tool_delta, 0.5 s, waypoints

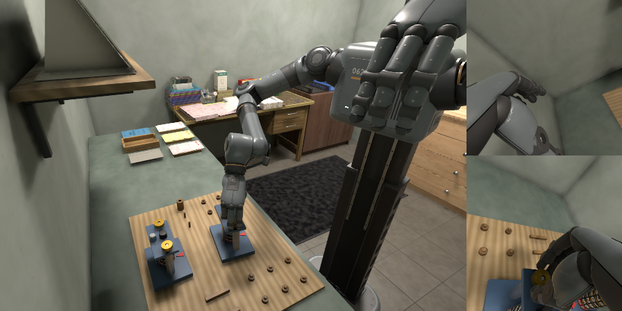R 18 529 566, 1 100 -1, -17 0 -99, 24, tips 17 26 124, 25 66 125, 6 67 124, -13 40 66. L 191 89 296, 0 100 0, 76 0 65, 96, tips 17 13 122, 29 -106 123, 6 -107 125, -18 -107 121. Base. Camera 674, 1 48 88, 100 -1 0

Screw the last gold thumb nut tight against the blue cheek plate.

R500498500499500523480t505541481i498477491m500480491r500500497 B500500500
